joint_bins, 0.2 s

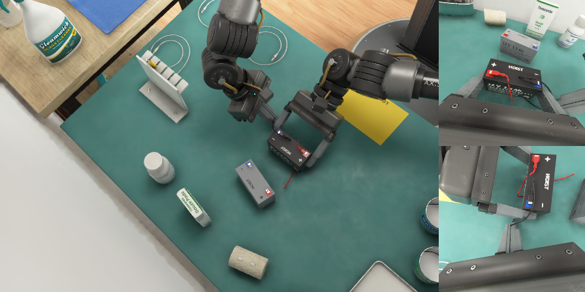R joints 89 3 -128 39 -43 55 37, 658 -76 849, -18 48 -86, 94 35 0, 0. L joints 66 8 -88 81 -32 -71 119, 683 10 852, 83 1 -56, 1 -100 -1, 97. Torso joints 716. Camera 951 251 1831, -15 -35 -92, -69 71 -15

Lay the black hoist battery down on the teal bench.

133 131 130 138 124 122 127 0 128 128 128 128 128 128 128 202 128
